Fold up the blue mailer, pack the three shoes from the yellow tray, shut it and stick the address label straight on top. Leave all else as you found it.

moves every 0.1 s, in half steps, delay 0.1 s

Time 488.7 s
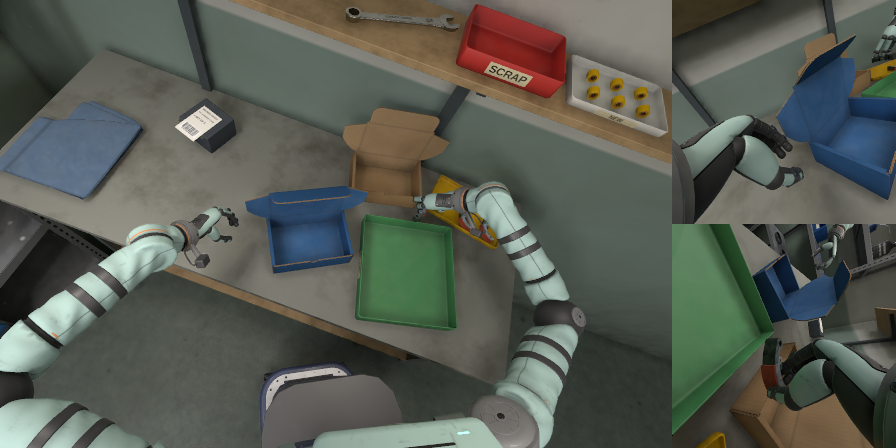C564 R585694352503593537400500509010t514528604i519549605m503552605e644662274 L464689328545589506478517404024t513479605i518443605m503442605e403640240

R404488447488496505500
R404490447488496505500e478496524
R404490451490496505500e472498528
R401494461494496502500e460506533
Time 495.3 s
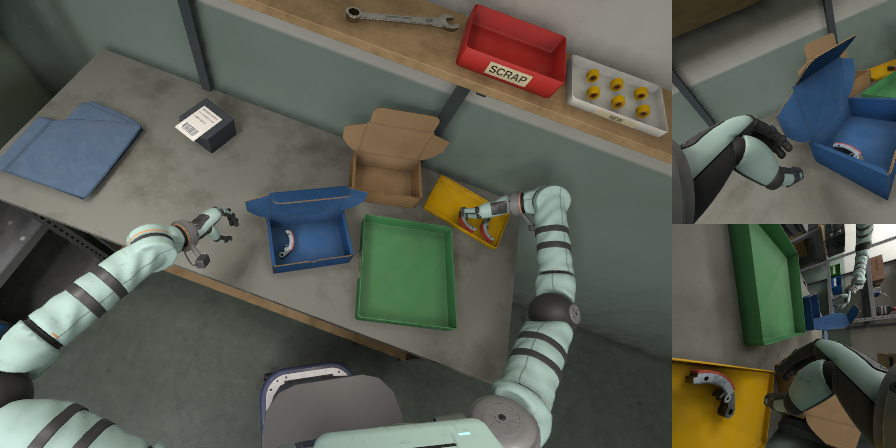C564 R636703360488587548404503471028t512519605i518559606m504560605e639660280 L464689328545589506478517404024t513479605i518443605m503442605e403640240

R500496498
hold
hold
hold
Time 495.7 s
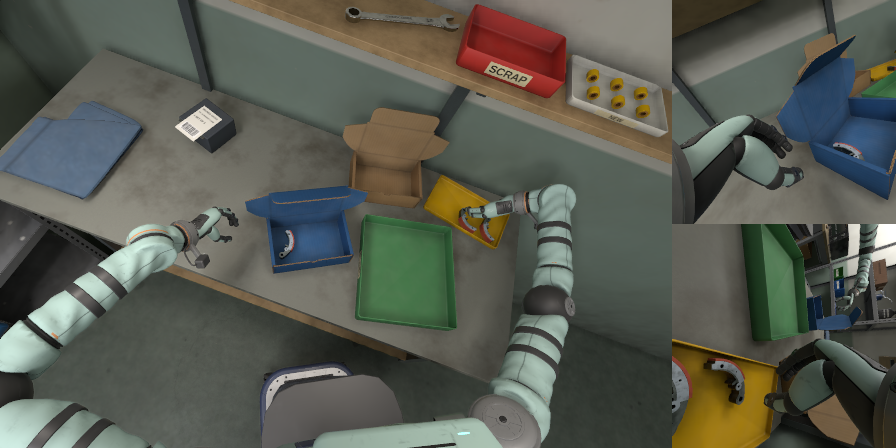C564 R637703360489587548405505471028t512519605i518559606m504560605e638660280 L464689328545589506478517404024t513479605i518443605m503442605e403640240

hold
R496496496
R494496496
hold
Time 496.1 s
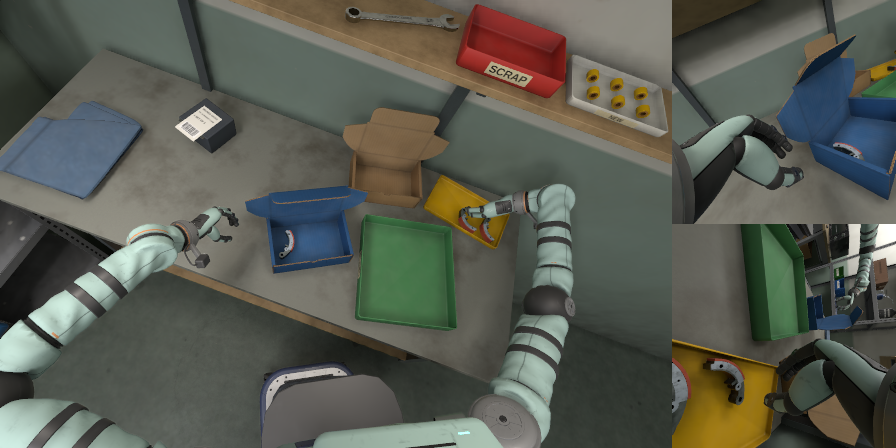C564 R636703360490587548405505471028t512519605i518559606m504560605e639660280 L464689328545589506478517404024t513479605i518443605m503442605e403640240

hold
hold
R502532494506500500500
R501564492508500501500
R501568492508500501500
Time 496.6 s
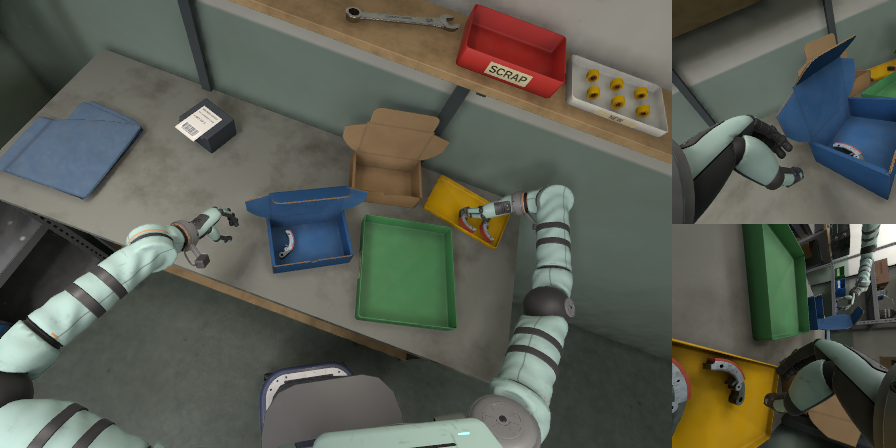C564 R636708359490586550405506471028t512519605i518559606m504560605e639664278 L464689328545589506478517404024t513479605i518443605m503442605e403640240

R502556494506500502500
R500542494
R500530496
R498516496
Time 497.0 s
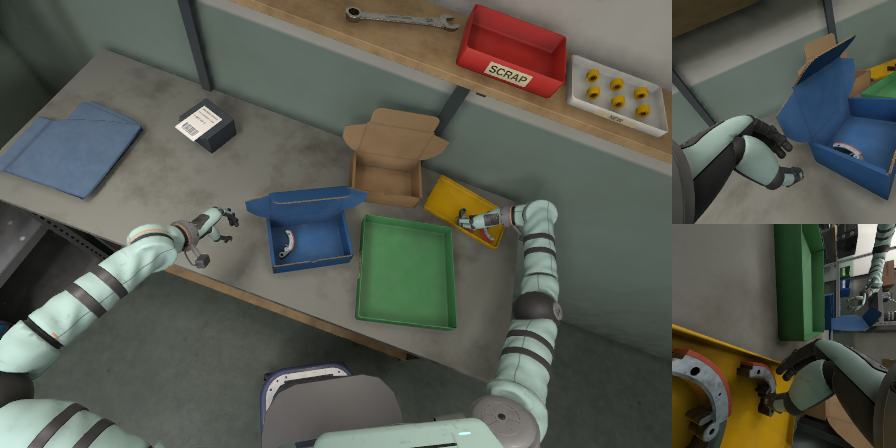C564 R637721359488584553404505471028t512519605i517559606m504560605e636669279 L464689328545589506478517404024t513479605i518443605m503442605e403640240

hold
hold
Rt501504500i501498500m500498500
Rt501506500i501495500m500496500
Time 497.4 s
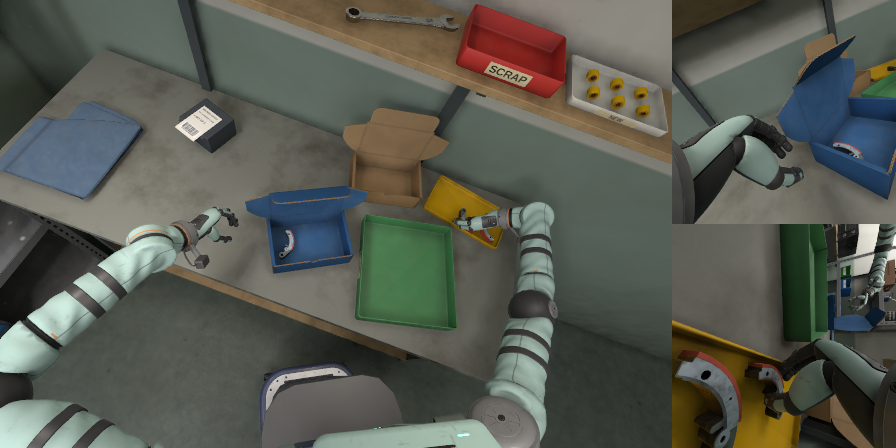C564 R637721359488584553404505471026t512520605i517557605m504559605e635669280 L464689328545589506478517404024t513479605i518443605m503442605e403640240

Rm500495500
Rt500505500i501495500m500495500
Rt500499500i500501500m499495500
Ri500501500m499495500
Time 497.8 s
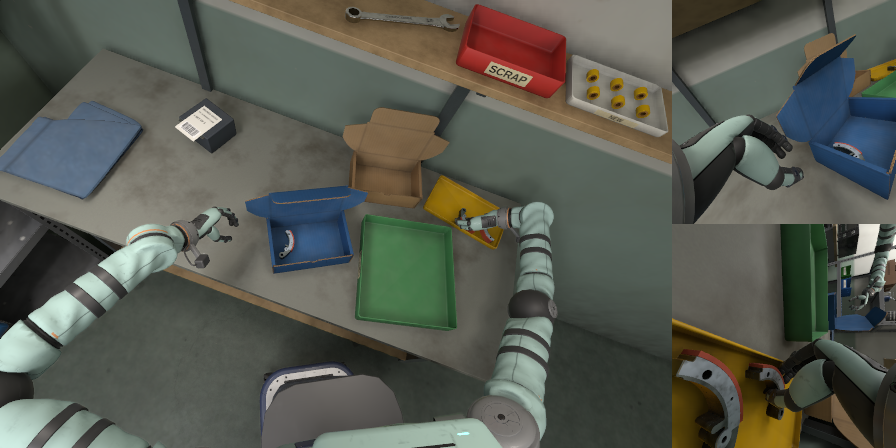C564 R637721359488584553404505471017t512524605i518552605m504553605e635669280 L464689328545589506478517404024t513479605i518443605m503442605e403640240

Rm500495500
Rm500495500
Rt501508498i500497499m500499499
Rt502521493i500489496m500496497
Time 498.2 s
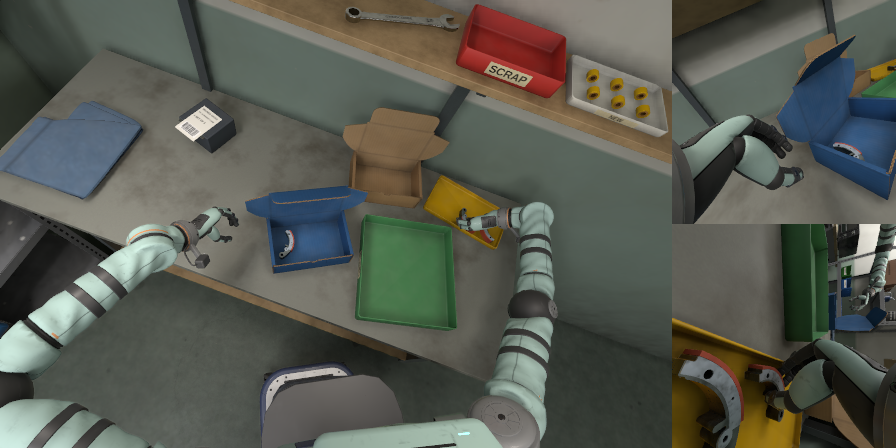C564 R637721359489584553404505471016t513522605i517552605m503550606e635669280 L464689328545589506478517404024t513479605i518443605m503442605e403640240

Rt503530488i500483493m501493496
Rt502523492i500487495
Rt502523491i499486494
Rt503526489i498484493m500491496
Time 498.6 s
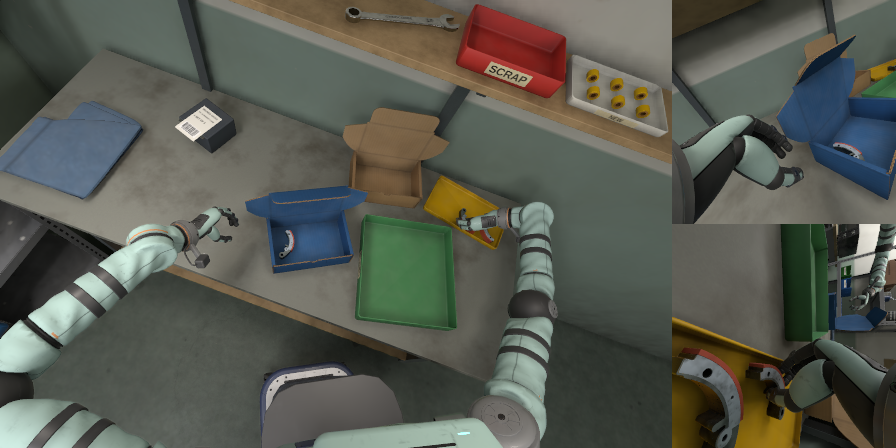C564 R637721359489584553404505471012t513525604i519551604m504550605e635669280 L464689328545589506478517404024t513479605i518443605m503442605e403640240

Rt502525490i498485494
Rt502521492i498487495m500492497
Rt503525490i498485494m500491496
R500492496t502522492i499487495m500492497
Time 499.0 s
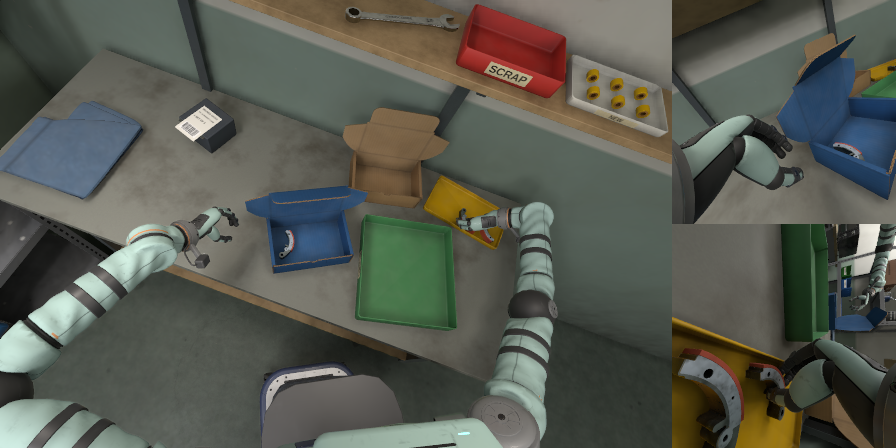C564 R637721359489584553404505471012t513526604i518551605m503550605e636669280 L464689328545589506478517404024t513479605i518443605m503442605e403640240

R498472494
R497446490
R497420480e547476463
R494408472t503524490i499484494m501491496
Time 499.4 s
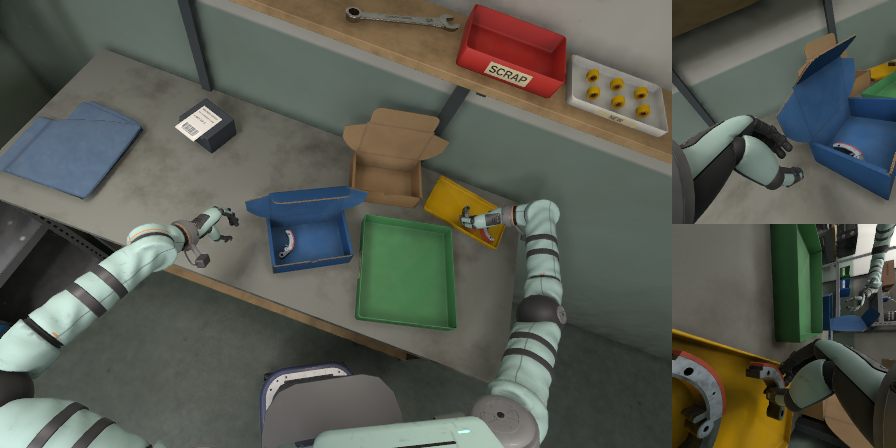C564 R636712357489584553404506471012t513526604i518551605m503550605e643667274 L464689328545589506478517404024t513479605i518443605m503442605e403640240

R492438476t503527488i499482492m501490495
R495476490t503530486i499480491m501489494
R498494498
hold
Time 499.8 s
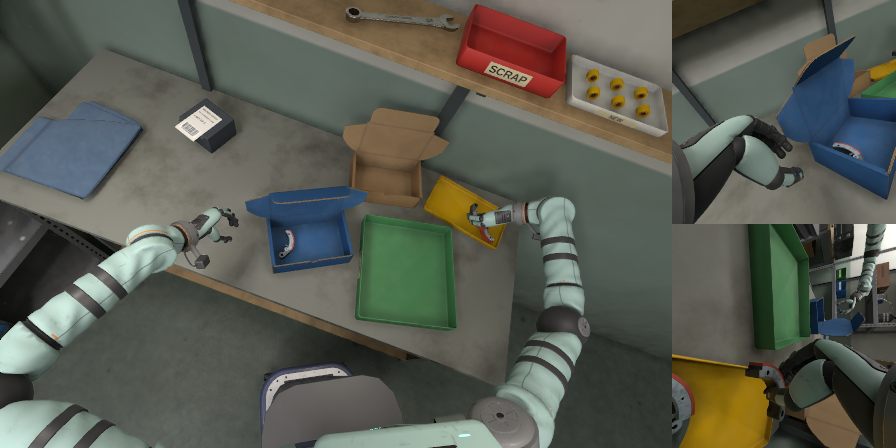C564 R636704355489584553404506471012t513526604i515551605m504550605e647664270 L464689328545589506478517404024t513479605i518443605m503442605e403640240

R492492497500502500500
R457474489496506500500
R420458480490512503500
R398458475488514503500
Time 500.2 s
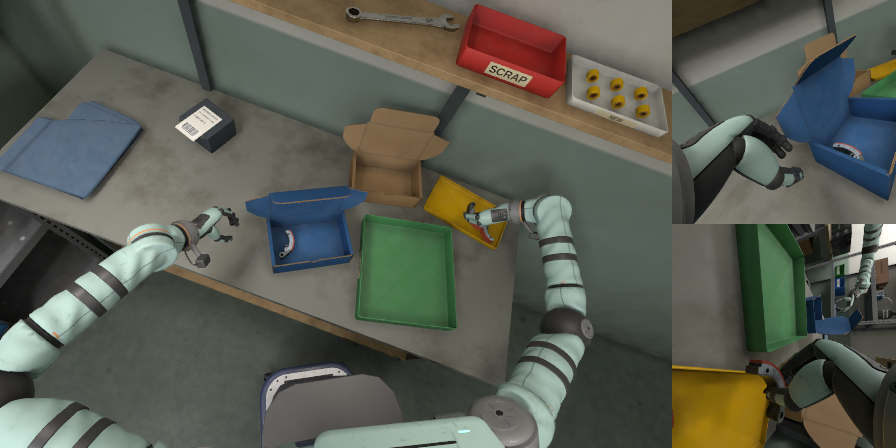C564 R624699353492586550403504477012t514526604i515551605m504549604e650663267 L465689328545589506478517404024t513479605i518443605m503442605e403640240

R394464475488514503500
R392476476486514503500
R390484476486516503500
R388488476486516505500e487492519
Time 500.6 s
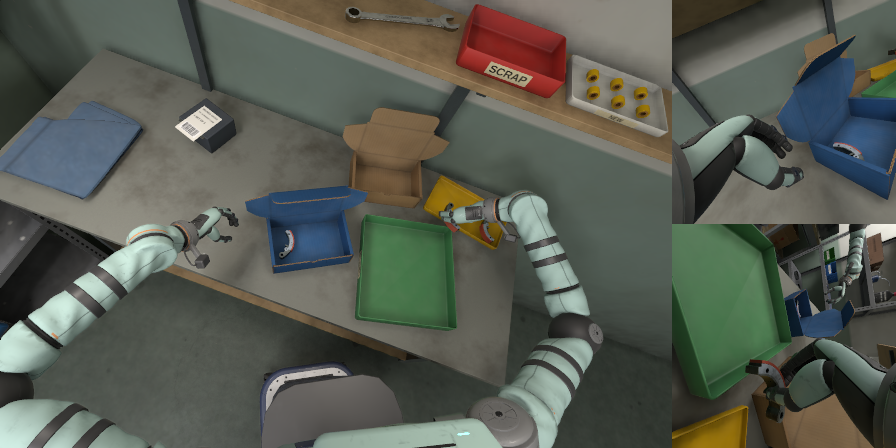C564 R604696349495590543401501487012t514526604i515551605m504549604e650661267 L464689328545589506478517404024t513479605i518443605m503442605e403640240

R388488476488514505500t501530486m500491496
R388488476488514503500
R388490476488514503500
R390490476488514503500
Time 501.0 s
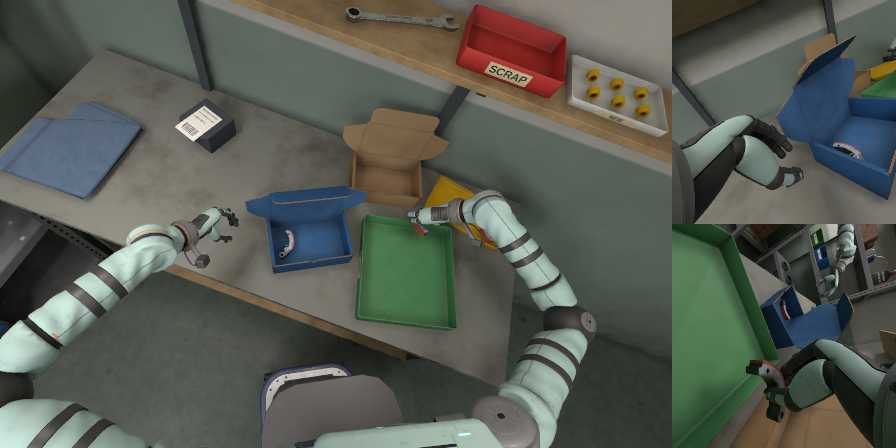C564 R580694344498594534400499498012t513526604i515551605m503550605e646660273 L464689328545589506478517404024t513479605i518443605m503442605e403640240

R390490476490514503500
R390494478498508502500
R392498480506502500500
R392502480514498497500
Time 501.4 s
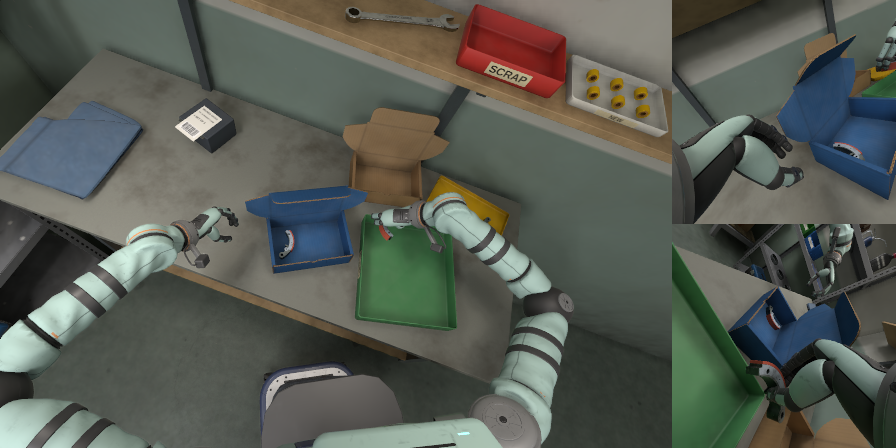C564 R553694339500594534400499505012t513526604i515551605m502550605e636661282 L464689328545589506478517404024t513479605i518443605m503442605e403640240

R390506480518496495500
R390508480520494495500t501530486i502480490
R390508480522494494500
R392510482520496495500
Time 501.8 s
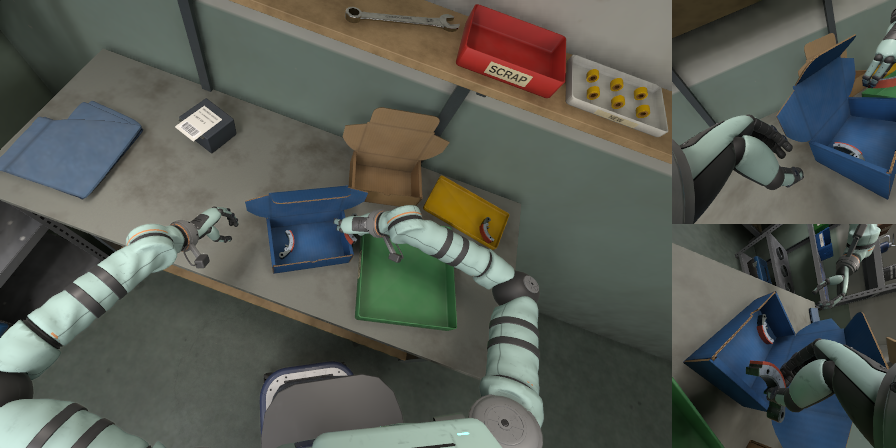C564 R528697336503588547400503501012t512526604i516551604m502550605e620665291 L464689328545589506478517404024t513479605i518443605m503442605e403640240

R399516483518496495500
R423542489514496497500
R450570496508498497500
R472584500504498500500
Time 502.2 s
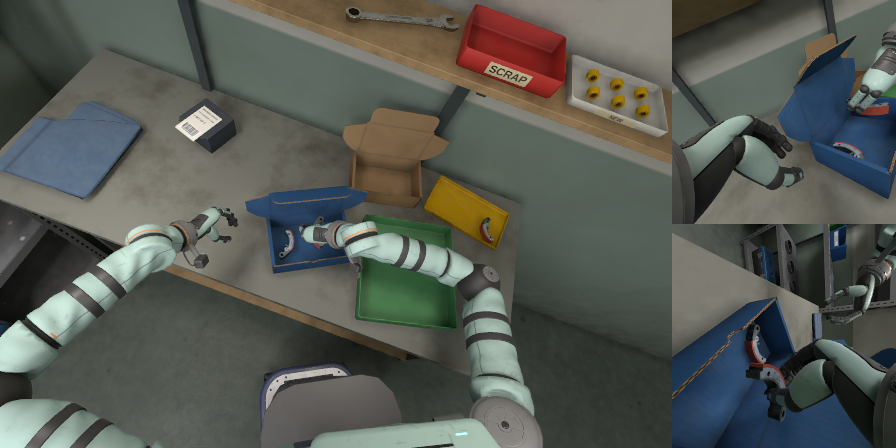C564 R512708335505584554400506500012t512526604i516551604m502550605e604672293 L464689328545589506478517404024t513479605i518443605m503442605e403640240

R484584503
R494564502
R502542500t501523491i501485494m501492496
R504520498t500508498i501495499m500497499
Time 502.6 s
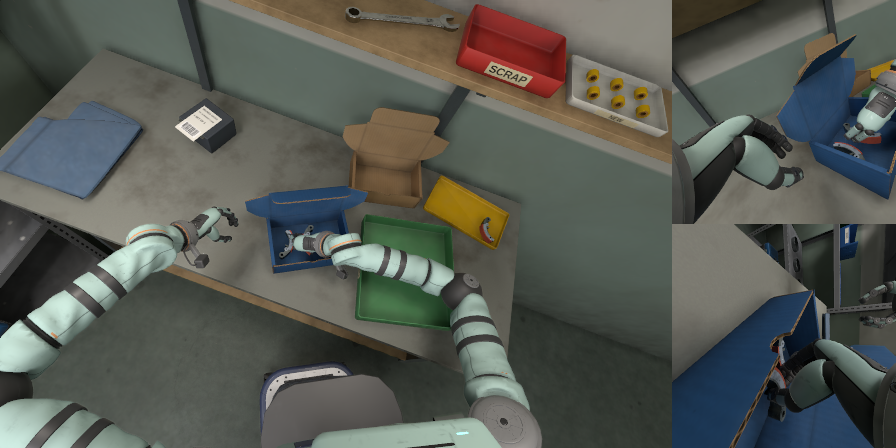C564 R510721336504584554400505499012t511526604i517551605m503550605e601680290 L464689328545589506478517404024t513479605i518443605m503442605e403640240

Rt500499500i499500500m500501500
Rt500499500i499501500m500501500
Rt500499500i499502500m500502500
Rt500499500i499502500m500502500
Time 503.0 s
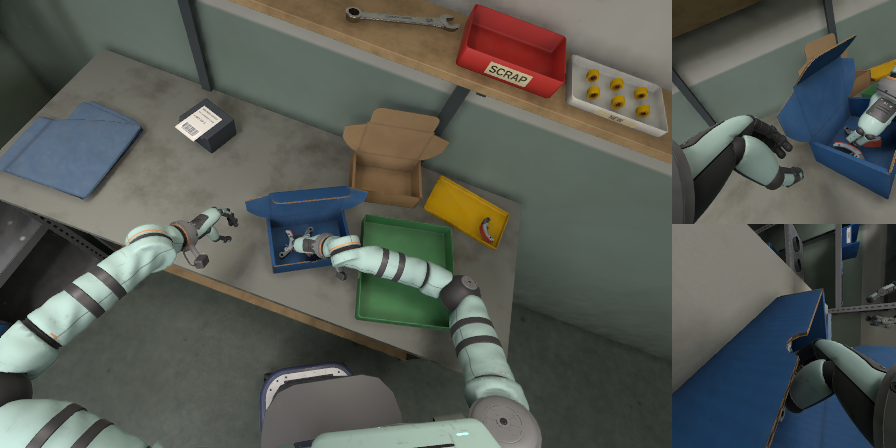C564 R511721336504584554400505499017t512523605i516553605m502552605e601681290 L464689328545589506478517404024t513479605i518443605m503442605e403640240

Rt500495500i499506500m500506500
Rt501495500i501507500m500506500
Rt501497500i502504500m501505500
Ri501503500
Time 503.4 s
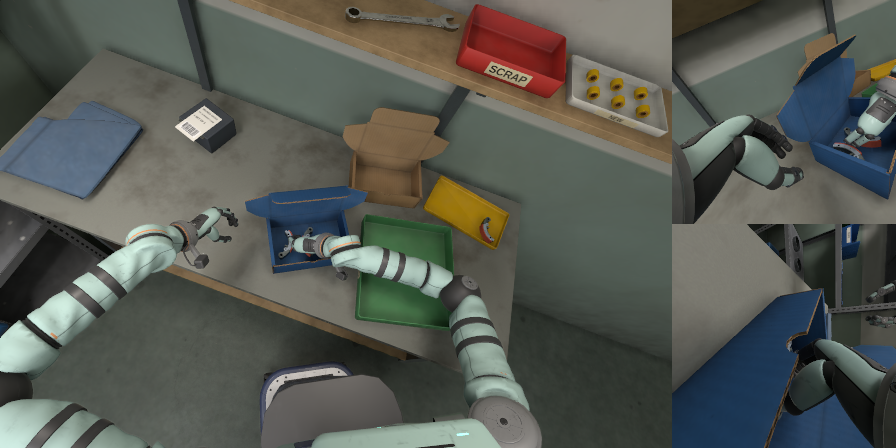C564 R511721336504584554400505499027t512519605i517559605m503558605e601681290 L464689328545589506478517404024t513479605i518443605m503442605e403640240

Ri501502500
Ri501501500
Rt500501500
hold
Ri500499500
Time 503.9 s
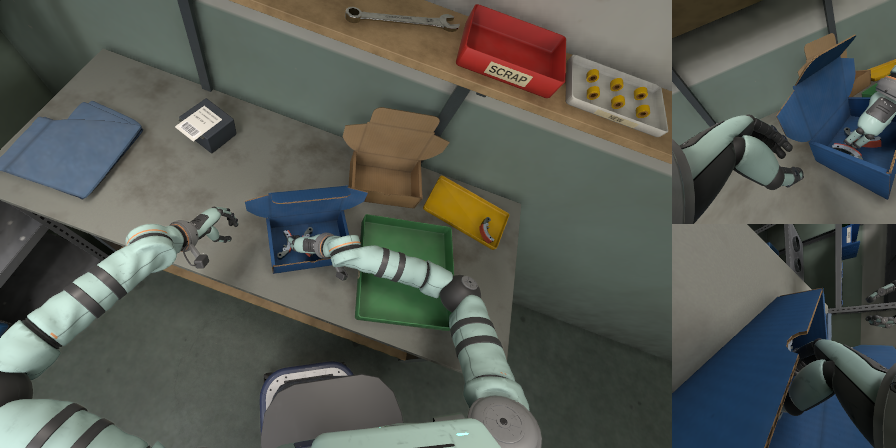C564 R511721336504584554400505499027t512520605i518559605m503559605e601681290 L464689328545589506478517404024t513479605i518443605m503442605e403640240

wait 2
R504498498
R506498500
hold
R504496498
hold
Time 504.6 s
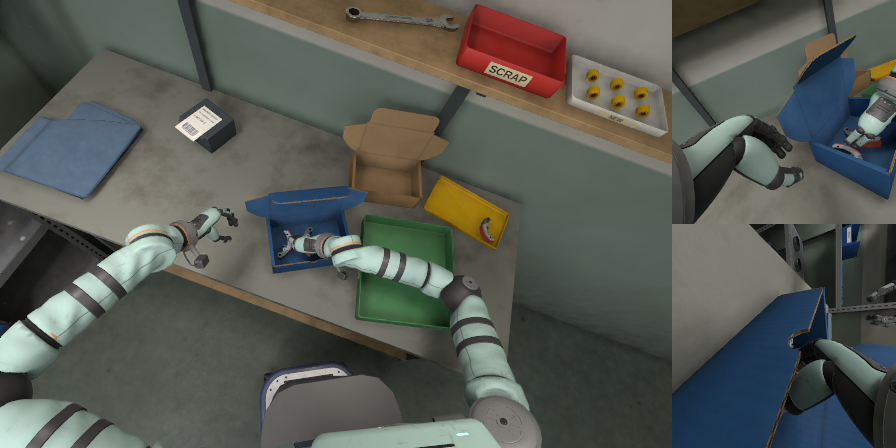C564 R511721336504584554400505499027t512520605i518559605m503559605e602681290 L464689328545589506478517404024t513479605i518443605m503442605e403640240

hold
R504452496
R510408495
R522400492498500500500
R538412493496502500500
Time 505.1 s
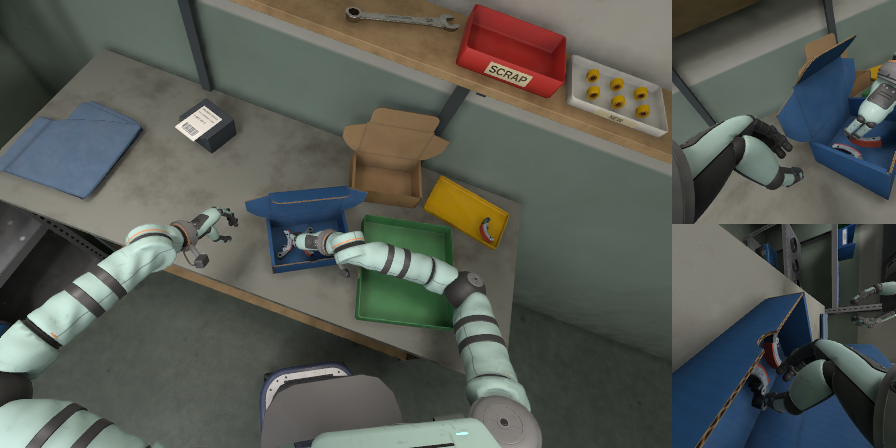C564 R512709335504584554400505499027t512520605i518559605m503559605e605673293 L464689328545589506478517404024t513479605i518443605m503442605e403640240

R566438501490504503500
R591464510484504505500
R605478513482504505500
R607482514482504505500
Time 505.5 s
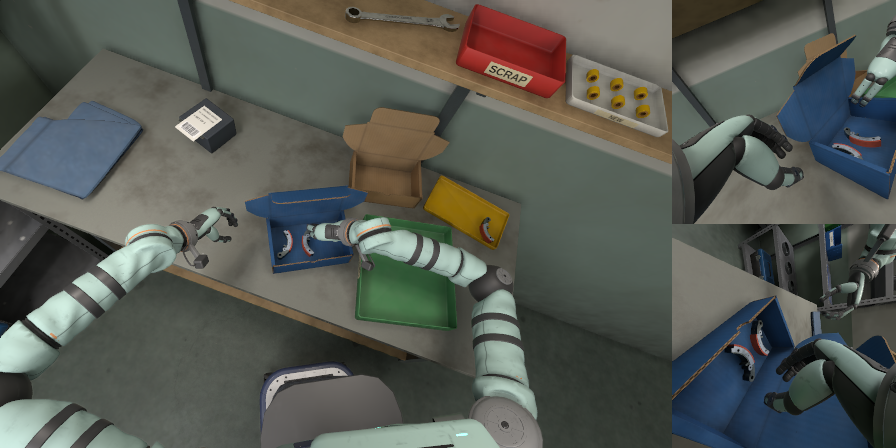C564 R531697336503589546400502502027t512520605i518559605m503559605e620665291 L464689328545589506478517404024t513479605i518443605m503442605e403640240

R607484514482504505500
R607484514482504505500e566486465
R607484514482504505500
R607486516482504505500
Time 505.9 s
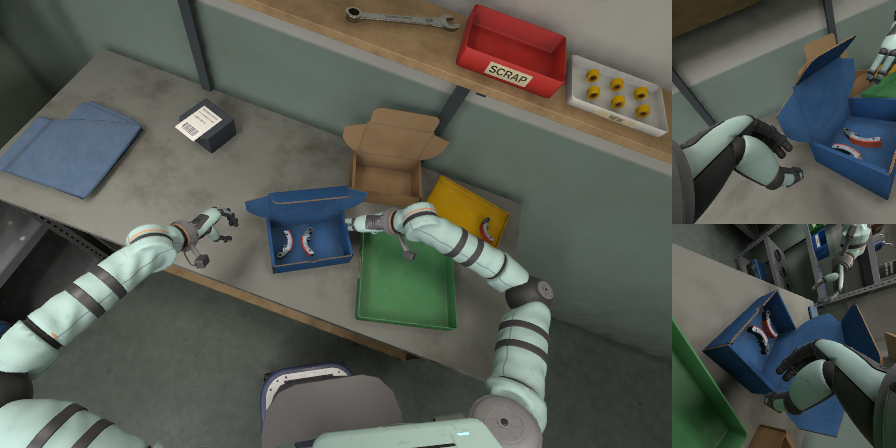C564 R551695339500594535400499504027t512520605i518559605m503559605e635661282 L464689328545589506478517404024t513479605i518443605m503442605e403640240

R605494515
R605502513498500498500
R605506513502498496500
R603508513504498496500
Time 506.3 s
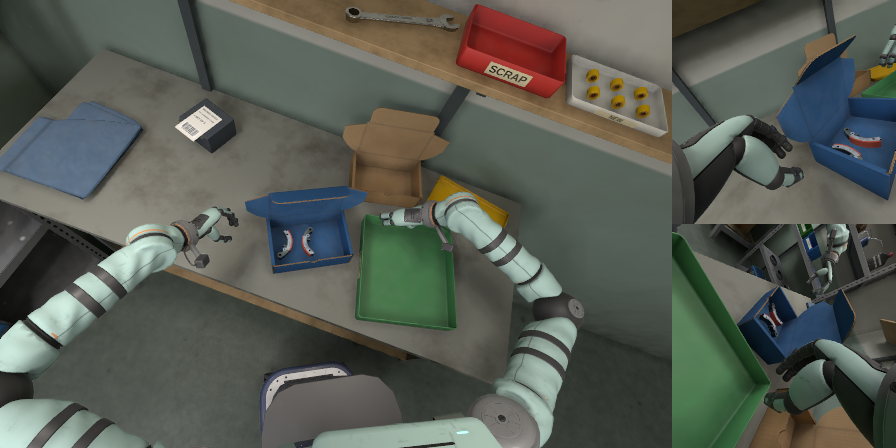C564 R574694342499595530400498505027t512520605i518559605m503559605e646659273 L464689328545589506478517404024t513479605i518443605m503442605e403640240

R603508513506498496500
R603508513506498496500
R603510513506498496500
R603510513506498498500
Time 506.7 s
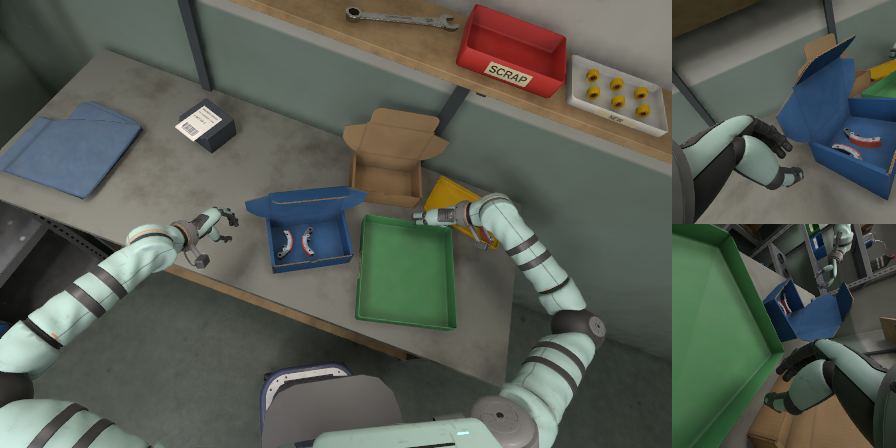C564 R600697345501594534400500502027t512520605i518559605m503559605e652658266 L464689328545589506478517404024t513479605i518443605m503442605e403640240

R603508513506498496500
R603508511506498496500
R603508511506498496500
R603508513506498496500
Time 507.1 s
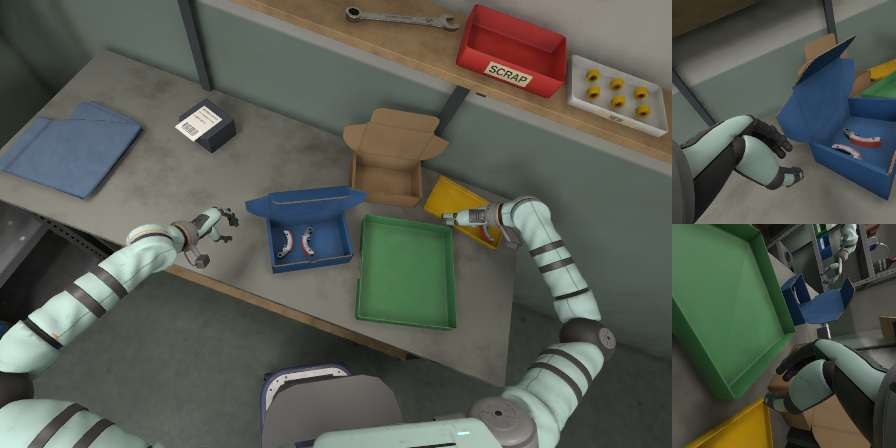C564 R620699348502593538400502501027t512520605i518559605m503559605e654659262 L464689328545589506478517404024t513479605i518443605m503442605e403640240

R603508513504498496500
R601508513504498496500
R599508513506498494500
R591506512506498494500
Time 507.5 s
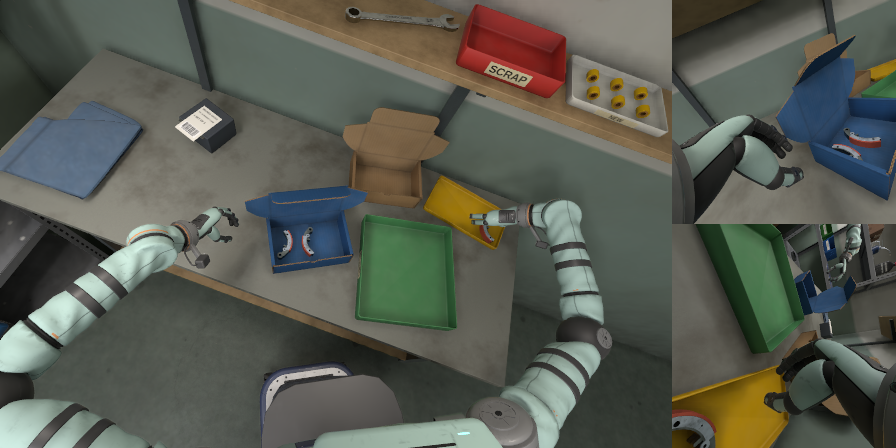C564 R643701351503591541400503499027t512520605i518559605m503559605e651660266 L464689328545589506478517404024t513479605i518443605m503442605e403640240

R555502506
hold
hold
hold
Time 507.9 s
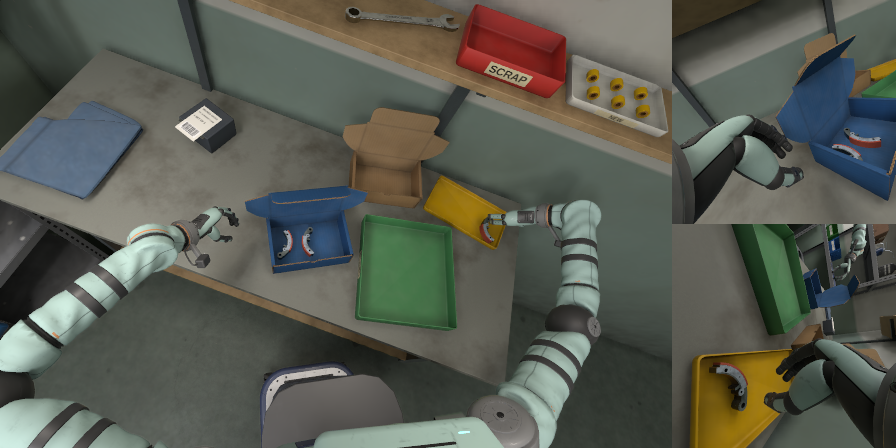C564 R653703353504590542400505498027t512520605i518559605m503559605e649659270 L464689328545589506478517404024t513479605i518443605m503442605e403640240

hold
hold
hold
R496496496
hold
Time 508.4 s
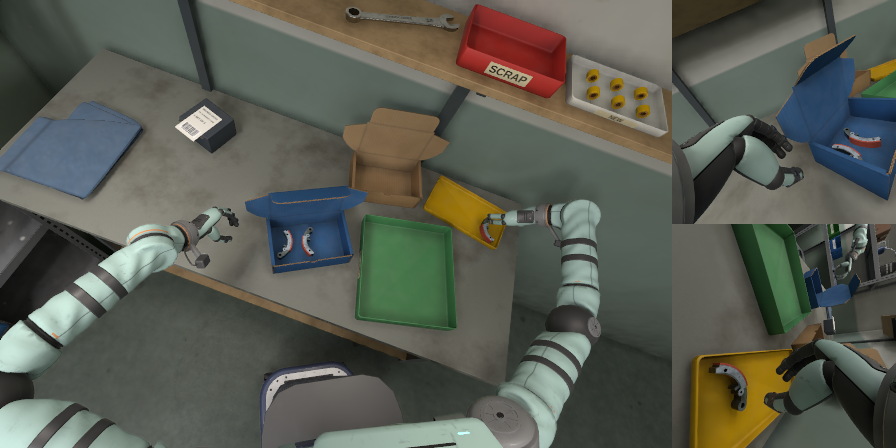C564 R653703353504590542400506498027t512520605i518559605m503559605e649659269 L464689328545589506478517404024t513479605i518443605m503442605e403640240

hold
hold
R496532498
R494566498
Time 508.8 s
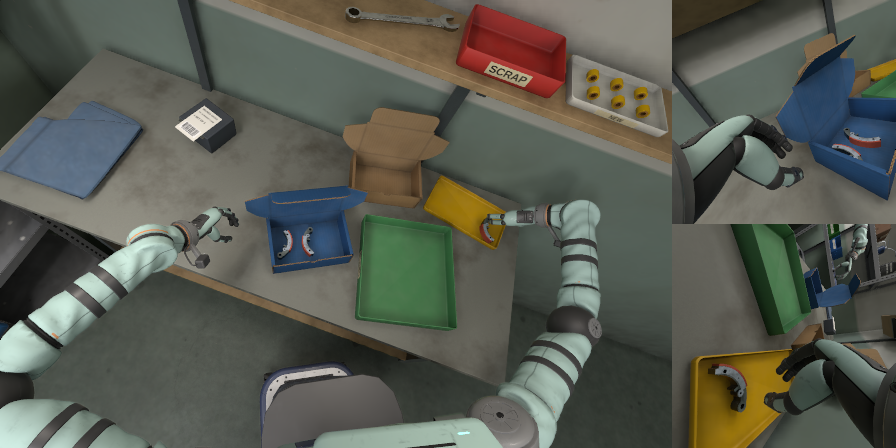C564 R652708352504590542400506498027t512520605i518559605m503559605e648661270 L464689328545589506478517404024t513479605i518443605m503442605e403640240

R496570498
R498556496
R498542496
R498532496
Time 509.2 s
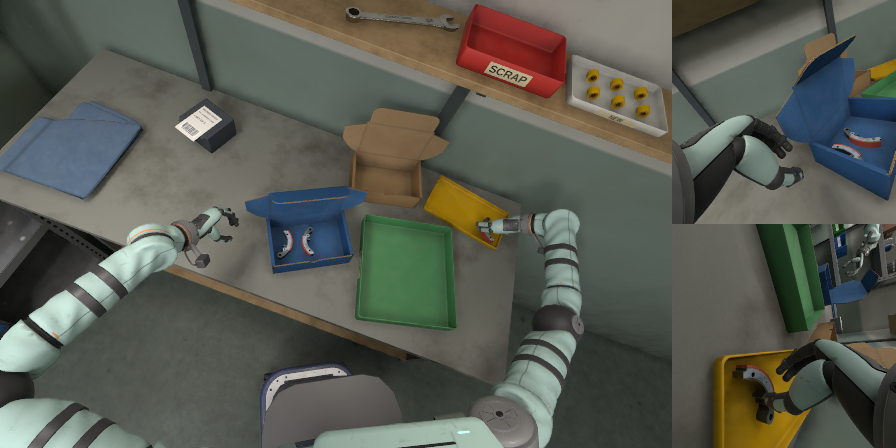C564 R652720352504590542400505498027t512520605i518559605m503559605e645667271 L464689328545589506478517404024t513479605i518443605m503442605e403640240

R498516496
hold
R498496498500500502500
Rt500503500i500499500m500497500
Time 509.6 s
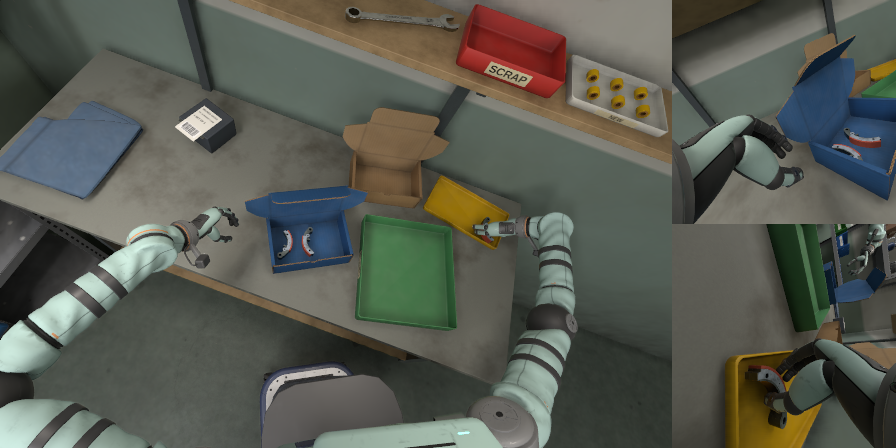C564 R652722353503590542400505498027t512520605i518559605m503559605e644668272 L464689328545589506478517404024t513479605i518443605m503442605e403640240

Rt500505500i500496500m500495500
Rt500505500m500495500
Rt500499500i500496500m500495500
Ri500496500m500495500
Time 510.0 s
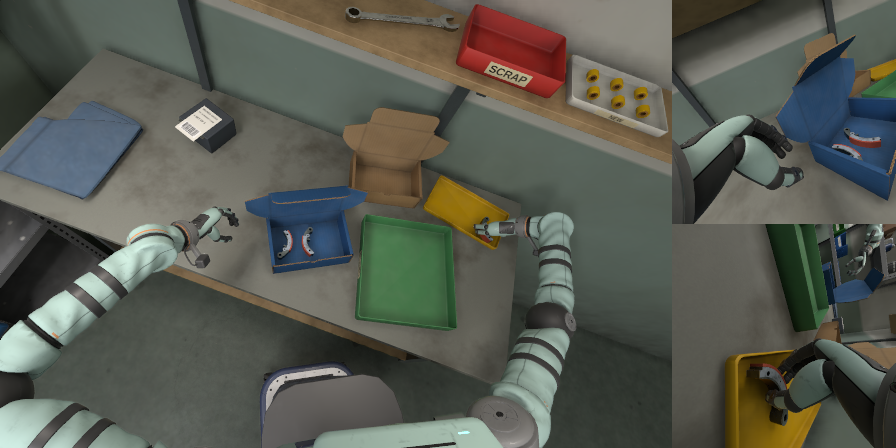C564 R652722353503590542400505498019t512522605i518555605m503553605e643668273 L464689328545589506478517404024t513479605i518443605m503442605e403640240

Ri500496500m500495500
Ri500496500m500495500
R500496496i500496501m500501500
Ri500496501
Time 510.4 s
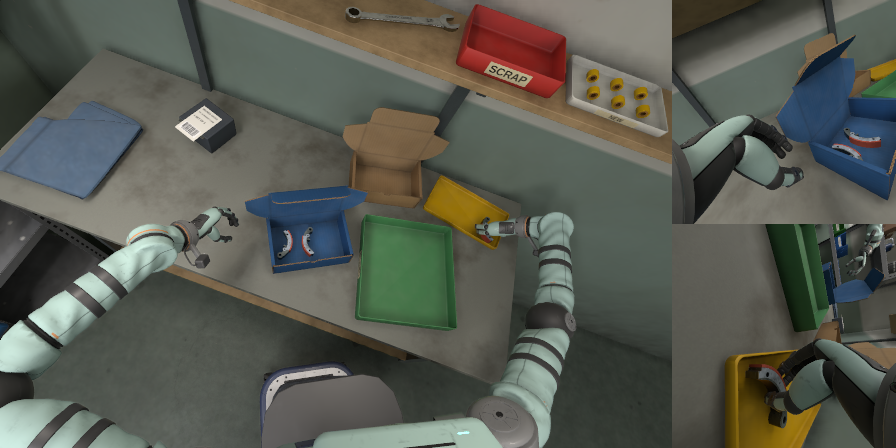C564 R652722353503591542400505498017t512520605i518551605m503550606e644668272 L464689328545589506478517404024t513479605i518443605m503442605e403640240

Ri500495500
Rt501509499i500495498m500496499
Rt502522494i499488495m500491497
Rt504533487i498482491m501488495
